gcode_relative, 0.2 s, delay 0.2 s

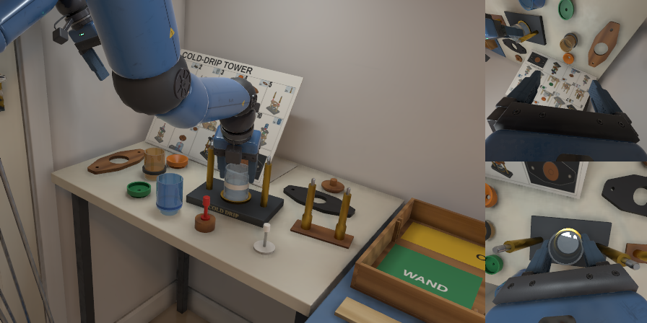R 599 -96 82, 37 15 -92, 38 -93 0, 57. L 534 226 266, 38 -34 -86, 4 94 -35, 94. Base. Camera -223 -608 540, 78 48 -40, 55 -83 8

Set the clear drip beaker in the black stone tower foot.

T1 G91 G1 X0.0 Y0.0 Z0.0 A0.0 B0.0 C0.0 S47.2
